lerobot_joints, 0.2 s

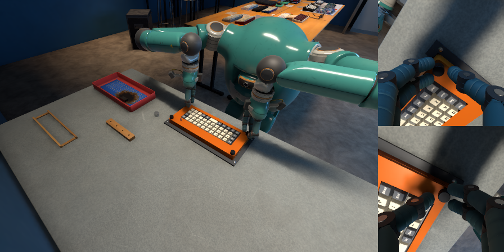R joints 106 65 -54 128 98 -101 -123, 406 -138 47, 1 -1 -100, -86 -50 0, 16, tips 0 -17 145, 12 16 146, -12 16 146. L joints 125 71 -78 128 -76 86 121, 405 136 48, 0 0 -100, 80 60 0, 16, tips 0 17 146, 12 -16 146, -12 -16 146. Torso joints 317. Base. Camera 889 248 501, -56 -45 -69, -63 77 1
{"right_j1.pos": 106.2, "right_j2.pos": 65.5, "right_j3.pos": -54.1, "right_j4.pos": 127.6, "right_j5.pos": 98.2, "right_j6.pos": -101.4, "right_j7.pos": -123.0, "right_grip.pos": 13, "right_thumb_x.pos": 0.0, "right_thumb_y.pos": -16.8, "right_thumb_z.pos": 145.0, "right_index_x.pos": 11.5, "right_index_y.pos": 16.1, "right_index_z.pos": 146.1, "right_middle_x.pos": -11.5, "right_middle_y.pos": 16.0, "right_middle_z.pos": 146.5, "left_j1.pos": 125.2, "left_j2.pos": 71.1, "left_j3.pos": -77.8, "left_j4.pos": 127.8, "left_j5.pos": -76.4, "left_j6.pos": 86.3, "left_j7.pos": 121.3, "left_grip.pos": 12, "left_thumb_x.pos": 0.0, "left_thumb_y.pos": 16.9, "left_thumb_z.pos": 145.6, "left_index_x.pos": 11.5, "left_index_y.pos": -15.8, "left_index_z.pos": 146.4, "left_middle_x.pos": -11.5, "left_middle_y.pos": -16.0, "left_middle_z.pos": 146.4, "t1.pos": 317.0, "forward.pos": 0.0, "left.pos": 0.0, "turn_left.pos": 0.0}

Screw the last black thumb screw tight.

{"right_j1.pos": 104.8, "right_j2.pos": 64.4, "right_j3.pos": -52.3, "right_j4.pos": 127.6, "right_j5.pos": 98.0, "right_j6.pos": -102.9, "right_j7.pos": -151.5, "right_grip.pos": 13, "right_thumb_x.pos": 0.0, "right_thumb_y.pos": -16.9, "right_thumb_z.pos": 145.0, "right_index_x.pos": 11.5, "right_index_y.pos": 16.1, "right_index_z.pos": 146.0, "right_middle_x.pos": -11.5, "right_middle_y.pos": 15.6, "right_middle_z.pos": 146.4, "left_j1.pos": 125.8, "left_j2.pos": 71.6, "left_j3.pos": -78.8, "left_j4.pos": 128.3, "left_j5.pos": -76.3, "left_j6.pos": 85.6, "left_j7.pos": 150.2, "left_grip.pos": 12, "left_thumb_x.pos": 0.0, "left_thumb_y.pos": 16.1, "left_thumb_z.pos": 145.5, "left_index_x.pos": 11.5, "left_index_y.pos": -15.9, "left_index_z.pos": 146.4, "left_middle_x.pos": -11.5, "left_middle_y.pos": -16.1, "left_middle_z.pos": 146.4, "t1.pos": 316.9, "forward.pos": 0.0, "left.pos": 0.0, "turn_left.pos": 0.0}
